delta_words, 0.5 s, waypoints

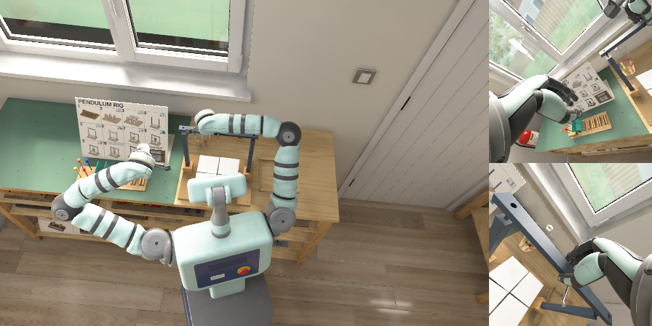R -44 1135 872, 13 99 0, 7 -1 100, 18, tips 12 23 104, 20 54 105, 6 53 106. L -272 1066 679, -5 98 17, 27 17 -95, 15, tips 12 -25 104, 20 -53 105, 5 -53 105. Base. Camera 1486, 6 84 54, 100 -7 0

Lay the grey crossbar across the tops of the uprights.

R right 1 down 8 tipright 1 close 15t500508498i500497499m499495498 L right 0 open 1t500500500m500499500 B500500500
